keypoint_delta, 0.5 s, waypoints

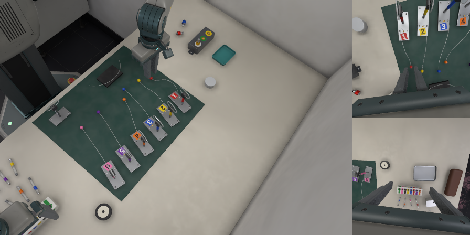R -283 719 10, 0 100 0, -69 0 -72, 128. L -18 826 566, -1 100 0, -69 -1 -73, 21. Camera 869, 8 90 42, 100 -9 0

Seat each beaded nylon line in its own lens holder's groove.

R500500500500500500500500500 L502530499
